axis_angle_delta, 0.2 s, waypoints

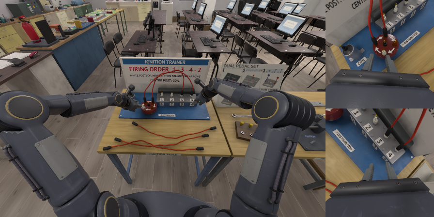R 679 -157 934, 46 28 -84, 80 -53 27, 35. L 618 214 929, 64 -30 -71, -61 -75 -23, 34. Base. Head 5 45. Camera 55 7 1469, 70 6 -71, 8 -100 0

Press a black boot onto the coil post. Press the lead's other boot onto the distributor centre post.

right position: -1.7 -1.5 -0.1; rotation: -0.78 0.29 0.55 7.3
left position: -1.3 0.1 -0.1; rotation: 0.74 0.27 -0.61 9.8
base: 0.0 0.0 0.0
